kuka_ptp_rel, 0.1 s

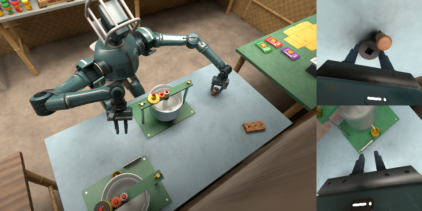R joints 137 58 -114 120 -90 98 98, 426 -308 281, 36 -33 -87, -69 -73 -1, 29. L joints 93 49 -116 52 -74 73 -60, 555 469 24, 0 1 -100, -88 -48 0, 56. Torso joints 256. Base. Camera 775 -474 1061, -35 42 -84, 73 69 5

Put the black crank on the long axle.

L: PTP_REL {A1 3.65, A2 0.34, A3 -1.39, A4 0.92, A5 0.71, A6 2.29, A7 0.21}
L: GRIP(46.4)
